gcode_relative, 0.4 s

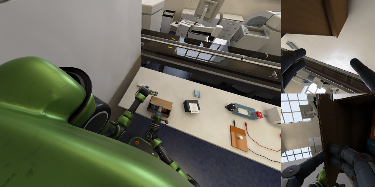R 443 56 215, 96 16 -24, -23 -4 -97, 0, tips 0 -8 144, 12 8 146, -12 8 146. L 588 191 130, 59 -39 -70, 18 91 -36, 80, tips 0 49 146, 12 -48 147, -12 -48 147. Base. Camera 91 36 931, 45 27 -85, 52 -86 0

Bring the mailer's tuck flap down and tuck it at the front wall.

T1 G91 G1 X-0.3 Y-0.2 Z0.1
T2 G91 G1 X7.2 Y-45.6 Z-5.1 A-9.9 B13.5 C-17.8 S80.0
